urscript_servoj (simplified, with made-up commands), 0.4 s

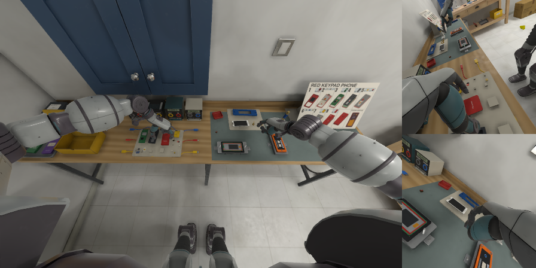R joints 18 65 -31 114 40 -50 32, 561 -371 96, -1 0 -100, 98 18 -1, 0, tips 44 96 117, 40 136 149, 7 50 80. L joints 65 56 -82 97 93 -58 -46, 549 255 61, -16 18 -97, -15 97 20, 52, tips 21 -9 153, 21 -107 155, 8 -55 93. Torso joints 561. Base. Head 2 56. Camera 110 2 759, 56 2 -83, 3 -100 0
right: servoj([0.3224, 1.1360, -0.5478, 1.9881, 0.7066, -0.8782, 0.5656])
right: rq_move(255)
right: set_thumb([0.044, 0.096, 0.117])
right: set_index([0.040, 0.136, 0.149])
right: set_middle([0.007, 0.050, 0.080])
left: servoj([1.1401, 0.9811, -1.4394, 1.6884, 1.6300, -1.0110, -0.8034])
left: rq_move(144)
left: set_thumb([0.021, -0.009, 0.153])
left: set_index([0.021, -0.107, 0.155])
left: set_middle([0.008, -0.055, 0.093])
set_torso([0.561])
set_base([0.000, 0.000, 0.0000])
set_head([0.0342, 0.9771])

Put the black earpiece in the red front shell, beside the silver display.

right: rq_move(254)
left: servoj([1.1144, 0.9702, -1.4438, 1.6695, 1.5937, -0.9689, -0.7672])
set_base([0.000, 0.000, 0.0001])
set_head([0.0319, 0.9768])
